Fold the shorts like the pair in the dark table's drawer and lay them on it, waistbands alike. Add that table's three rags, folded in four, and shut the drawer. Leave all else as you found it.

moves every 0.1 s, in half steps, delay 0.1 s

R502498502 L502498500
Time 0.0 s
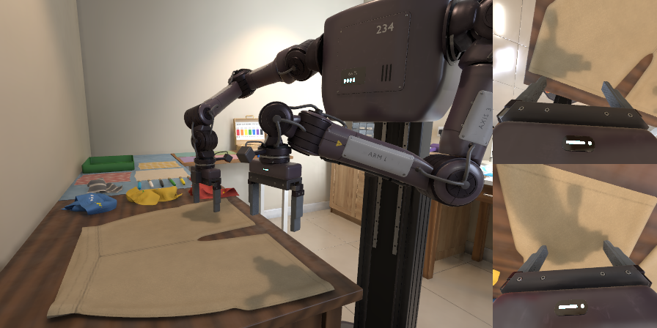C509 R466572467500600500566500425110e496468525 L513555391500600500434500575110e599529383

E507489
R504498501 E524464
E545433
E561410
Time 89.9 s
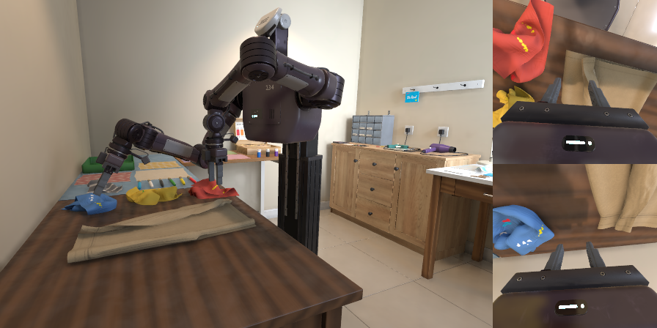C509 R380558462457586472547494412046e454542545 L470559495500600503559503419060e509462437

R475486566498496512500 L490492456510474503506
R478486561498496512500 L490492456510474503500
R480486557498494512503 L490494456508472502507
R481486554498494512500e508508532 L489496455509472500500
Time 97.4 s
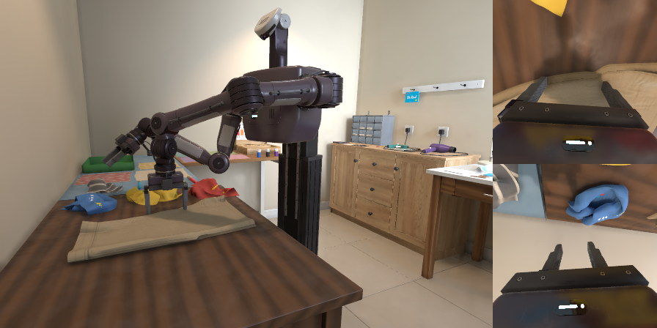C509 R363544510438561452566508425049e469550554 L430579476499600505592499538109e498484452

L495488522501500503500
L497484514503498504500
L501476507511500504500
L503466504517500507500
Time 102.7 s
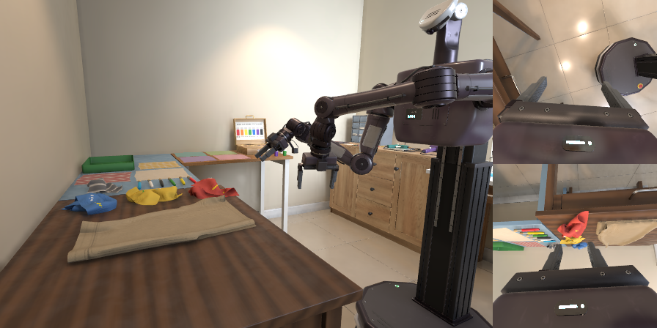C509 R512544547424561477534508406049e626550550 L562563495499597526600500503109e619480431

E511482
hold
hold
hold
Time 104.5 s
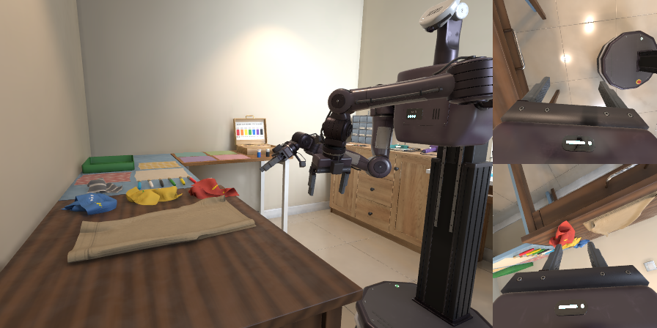C509 R516557531421553469516468407049e644552541 L564560461496598521597500522094e629477408

R511526463474512499500e530500504 L506492440498488500496e517490475
R511528463474512499500e527502509 L505494444498488500500
R511526465476510499500e522502510 L504496450496488499500
R507514477486506499500e511504529 L502498470
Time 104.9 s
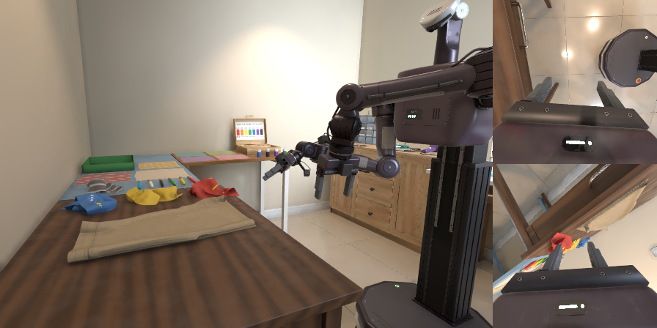C509 R518562523419548466508452413049e651552542 L564559450494598519595500530090e633475403

Re497504548
Re491504557 L502498500
Re489502559
R502500498498500500500e489500555 L502498498500500500497
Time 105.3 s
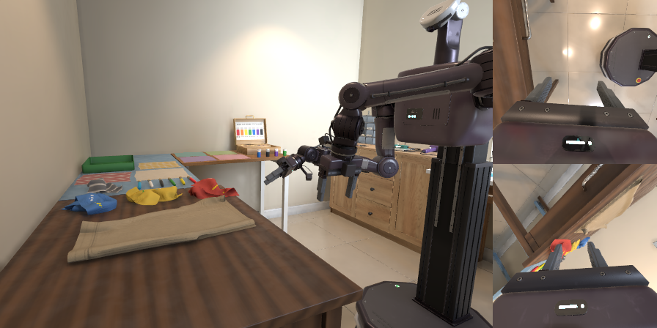C509 R518564521418547466506449414049e651553554 L564559447494598518595500532090e633475402

R505508485490504500500e497498534 L503496482500496500500
R510522469480510498500e510500500 L503496464498490500500
R512528461476512499500e517500473 L502496458498490500500
R510528457474510499500e516500460 L504496460498492500500
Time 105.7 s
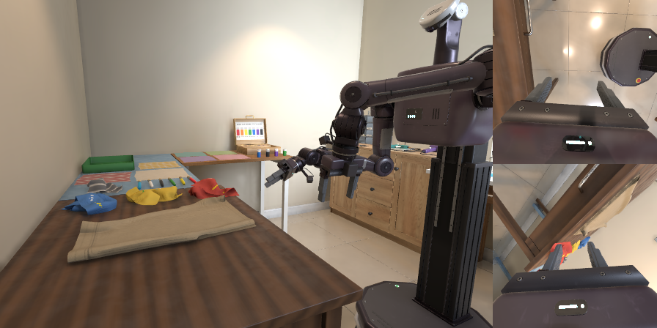C509 R520568516417543465501438422049e653553556 L564558441494598517593500537087e635475400

R510528459474508499500 L503496464498496500497e505490495
R510526459474508499500 L503496464e505482497
R512526460474508499500 L503496466498500500500e505482497
R512528458473508501500 L503496466
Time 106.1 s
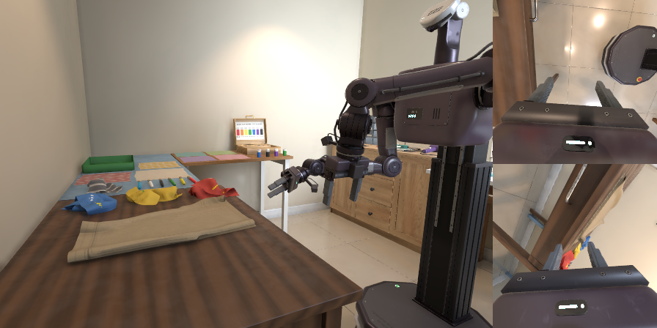C509 R522574507415536462495423436049e657552547 L564558433494599515592500539084e637471398

R510528457472508499500e502498478 L502496468
R508528457472508499497e495500493 L502496470498500500500
R506528456474508499500e489500502 L501496472498500500497
R506530458474508499500e486500497 L501496476498500500500
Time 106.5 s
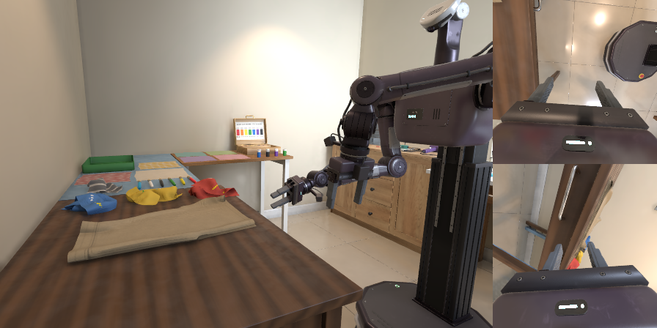C509 R523581496413529461491411454049e657552545 L564557425494599515592500539084e638470397

R506530456474508499500e483502495 L502498478
R504532456474508499500e480502488 L503500482498500500500
R504534456474508499500e474500485 L503498486
R503534454473508501500e468500486 L502498490
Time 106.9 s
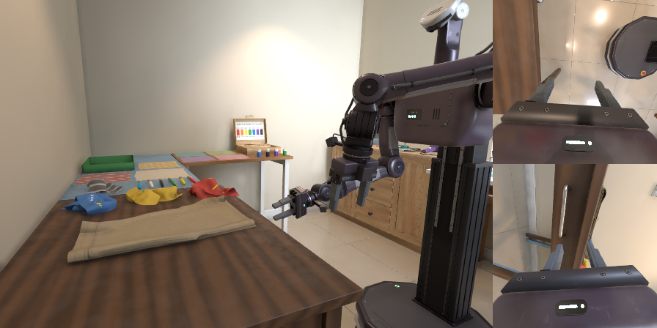C509 R524588488411522461489405472046e654552543 L564557421494599514592500539081e639470397

R497536455476506499500e459498480 L501498496498500500500
R492536456478504500497e451496478
R489530463482504501497e454496477 L502498502
R489524473488502500497e459496480
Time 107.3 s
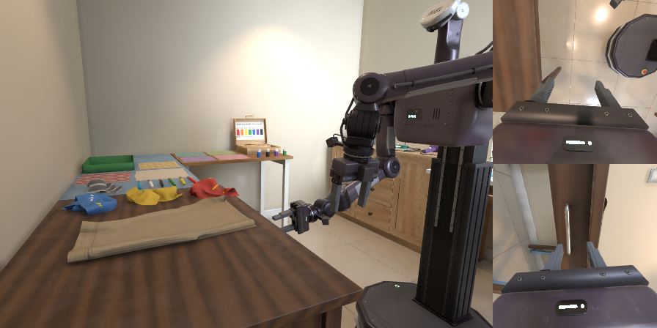C509 R523596477409515462488401490046e645552538 L564557420495599513592500539081e639470397

R495512483494500499500e472496488
hold
hold
hold
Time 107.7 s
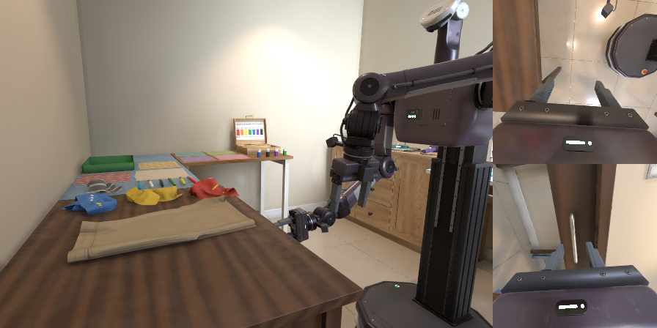C509 R521599474409514462488401494043e642551537 L564557420495599513592500539081e639470397

R500498502
hold
hold
hold
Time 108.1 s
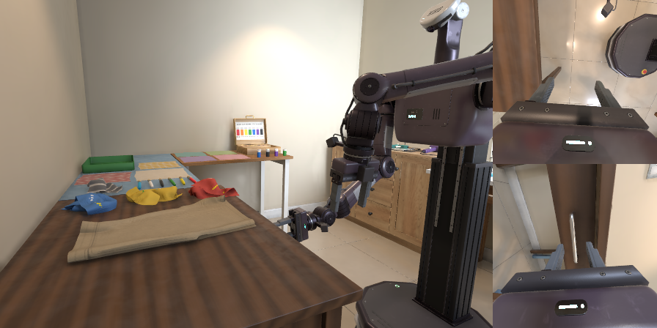C509 R521599474409514462487401494043e642551537 L564557420495599513592500539081e639470397

hold
hold
R499500504 L501498504
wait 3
R492500498
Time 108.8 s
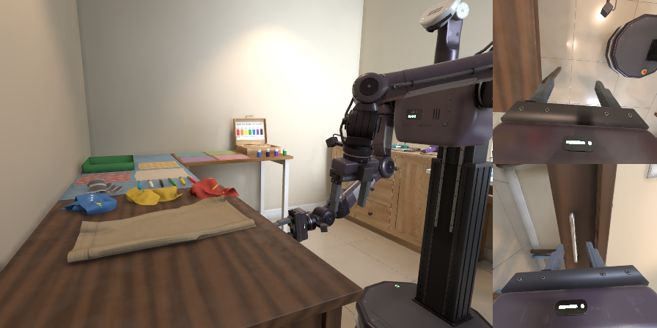C509 R521599475409514462487401494043e641551537 L564557421495599513592500539081e639470397

R483502495
R474502489
R466504485498500500497
R462504485
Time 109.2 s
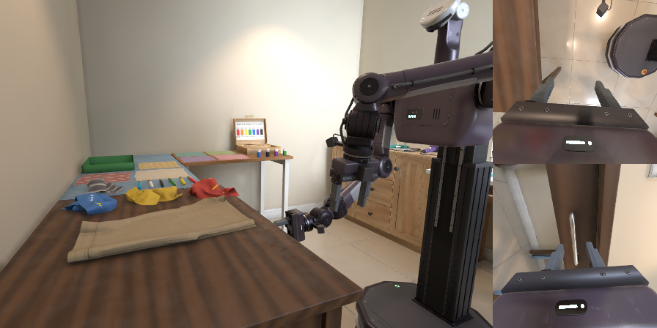C509 R515600472409514462487401495043e634550534 L564557421495599513592500539081e639470397

R464504487
R471504490
R479502492
R491500496
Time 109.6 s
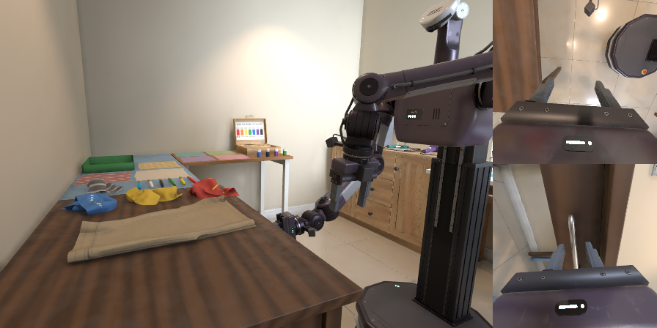C509 R508601470409514462487401495040e625546530 L564557421495599513592500539081e639470397

hold
R502498502
hold
R502496502500500500480
hold
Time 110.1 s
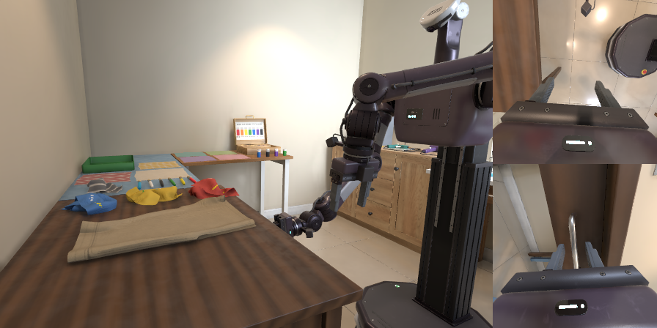C509 R507601469409514462487401495040e624546530 L564557421495599513592500539081e639470397

R502498502
hold
hold
hold
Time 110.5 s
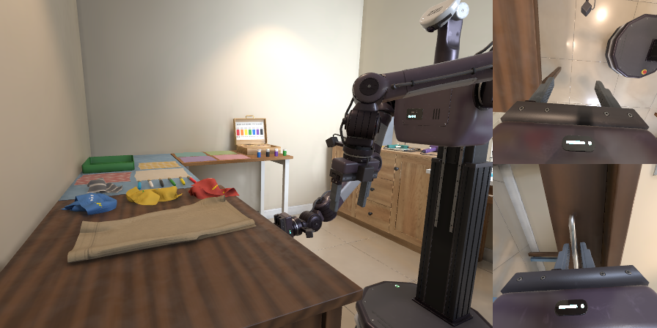C509 R507601469409514462487401495020e624546530 L564557421495599513592500539081e639470397

R502496502500500500480
hold
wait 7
R504494503
hold
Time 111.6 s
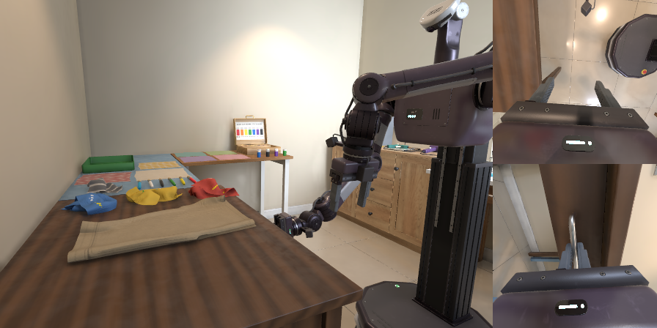C509 R507601469409514462487401495010e624546530 L564557420495599513592500539081e639470397

hold
hold
R507494503
R515494507
R528494512
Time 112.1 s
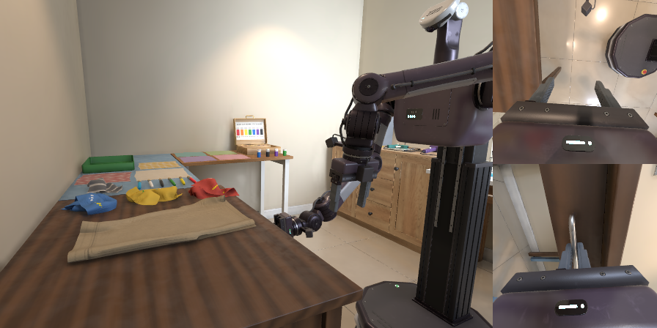C509 R507601469409514462487401494010e625546531 L564557420495599513592500539081e639470397

R543494519
R553494522
R557494523
R557494523
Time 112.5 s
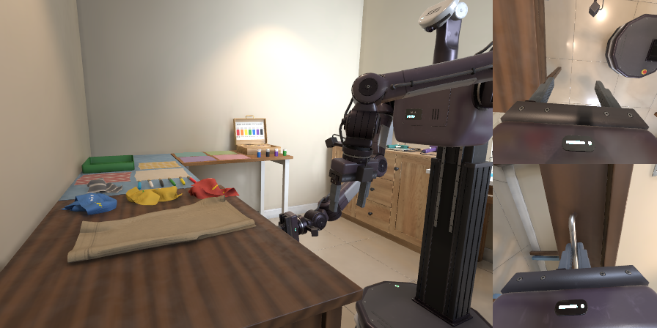C509 R516601473409515462487401494010e635550534 L564557420495599513592500539081e639470396

R557494523
R557496523
R557496523
R557496523
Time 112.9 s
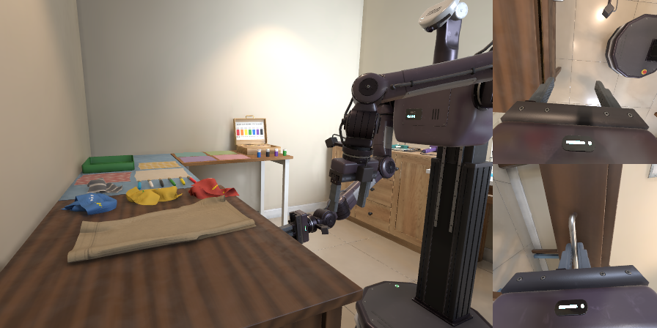C509 R526601477409514462487401494010e645552539 L564557420495599513592500539081e639470396

R557496523
R557496523
R557496523
R557496523
